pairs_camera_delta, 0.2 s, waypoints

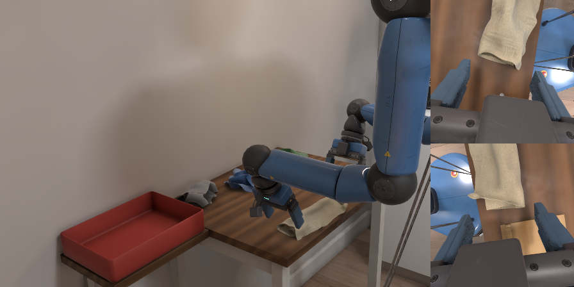R 381 114 1530, -27 96 -3, -73 -19 66, 87. L 184 197 1344, 37 70 61, 73 19 -66, 87. Base. Camera 702, -5 -94 -33

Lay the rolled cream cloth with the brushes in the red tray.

R: position x=-11 y=-1 z=-11 rotation rx=+3.0 ry=+1.3 rz=-2.7 | L: position x=+12 y=-12 z=+11 rotation rx=-3.0 ry=-0.4 rz=+3.0 | base forward=+0 left=+0 turn_left=+0.0
